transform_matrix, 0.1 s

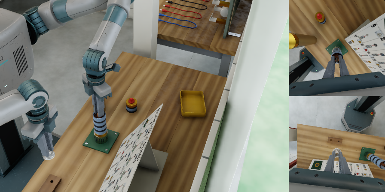R 502 -262 238, 0 0 -100, -11 99 0, 15. L 521 22 175, 0 0 -100, 92 -40 0, 15. Base. Camera 1119 -796 1221, -32 65 -69, 89 46 2
right matrix: -0.993 -0.114 0.000 0.502 -0.114 0.993 0.003 -0.262 0.000 0.003 -1.000 0.238; gripper: 0.015
left matrix: 0.401 0.916 -0.002 0.521 0.916 -0.401 -0.001 0.022 -0.002 -0.001 -1.000 0.175; gripper: 0.015
base: 0.000 0.000 0.000

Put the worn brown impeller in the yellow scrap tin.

right gripper: 0.000
left matrix: 0.402 0.916 -0.002 0.521 0.916 -0.402 -0.001 0.022 -0.002 -0.001 -1.000 0.178; gripper: 0.000
